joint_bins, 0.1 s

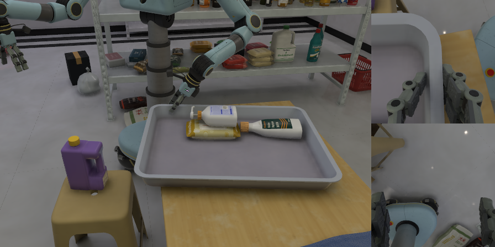R joints 53 0 56 0 -105 0, 629 -241 837, 0 0 -100, 0 -100 0, 104. L joints -24 37 108 62 -57 118, 300 303 668, 28 -47 -84, -88 -48 -2, 18. Torso joints 411. Camera 1231 1006 1311, -70 -48 -52, -56 83 0

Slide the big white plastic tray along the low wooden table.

128 128 128 128 128 128 255 123 127 133 126 127 125 36 128
